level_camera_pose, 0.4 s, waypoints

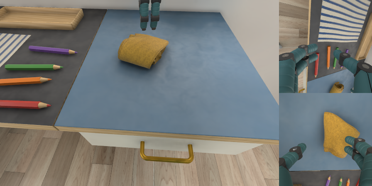R 15 158 355, 2 99 -14, 13 -14 -98, 80, tips 0 -50 145, 12 48 147, -12 48 146. L -383 115 115, -2 88 47, -3 -47 88, 32, tips 0 25 145, 12 -24 146, -12 -24 146. Base. Head -17 54. Camera 1021, 0 81 59, 100 0 0
R504540339502599486513486402080t500500500i500500500m500500500 L404529279498588547497453588032t500500500i500500500m500500500 B500500500 E500500

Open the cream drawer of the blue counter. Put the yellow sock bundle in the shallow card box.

R505537327496597525512525404080t500500501
